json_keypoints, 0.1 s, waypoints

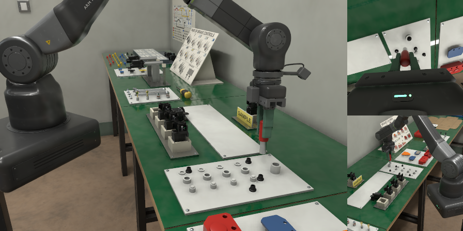R 306 -562 103, -10 -7 -99, -77 -63 12, 23. Base. Camera -393 -738 406, 79 50 -35, 54 -84 0
{"arm": {"points": [317.4, -553.5, 222.6, 322.6, -548.2, 101.0, 289.4, -575.1, 106.0]}, "base": [0.0, 0.0, 0.000]}

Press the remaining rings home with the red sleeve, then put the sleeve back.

{"arm": {"points": [321.3, -586.7, 205.0, 321.5, -586.0, 83.9, 295.8, -606.8, 88.3]}, "base": [-0.1, -0.1, 0.000]}
